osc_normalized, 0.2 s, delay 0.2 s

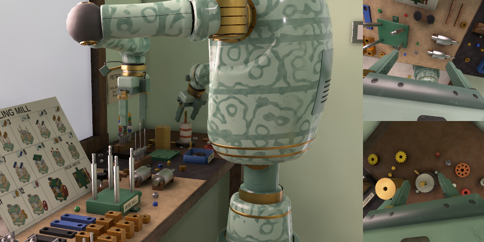R 420 -479 116, 42 -27 -87, -53 -85 0, 65. L 346 118 220, 1 1 -100, 2 -100 -1, 110. Base. Camera -319 1424 491, 36 -91 -19, -93 -37 1

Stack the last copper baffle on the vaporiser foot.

[-0.020, -0.048, 0.125, 0.000, 0.000, 0.000, -0.25, 0.000, 0.000, 0.000, 0.000, 0.000, 0.000, -1.00, 0.000, 0.000, 0.000]
